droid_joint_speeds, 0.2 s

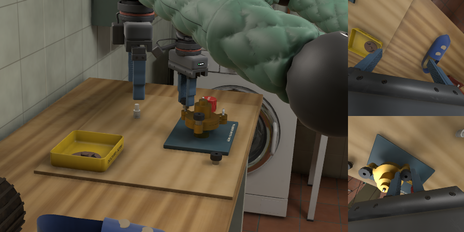R joints -47 109 51 124 102 -85 -156, 606 -401 104, 0 -1 -100, 41 -91 1, 24. L joints 107 21 -87 92 -74 98 -108, 764 -57 247, 0 0 -100, 0 100 0, 110. Torso joints 563. Camera 854 987 553, -15 -93 -33, -99 14 4

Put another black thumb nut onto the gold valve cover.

[-0.01, -0.01, -0.02, 0.01, -0.03, 0.02, 0.00, 1.00, 0.00, 0.00, 0.00, 0.00, 0.00, 0.00, 0.00, 0.00, 0.000]
